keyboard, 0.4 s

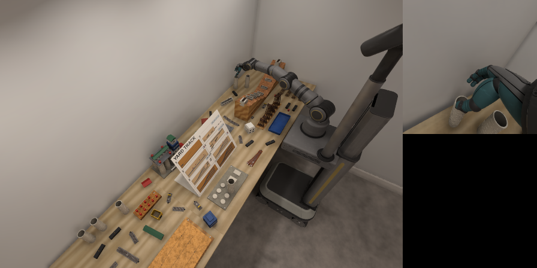R 208 941 1441, -46 88 13, 8 -11 99, 48, tips 13 9 105, 18 70 105, 4 70 105. Base. Camera 1091, -6 76 65, 100 8 0

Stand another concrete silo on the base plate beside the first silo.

> d1 f36 s5 x4 thumb 0 3 0 index 0 -2 0 middle 0 -3 0
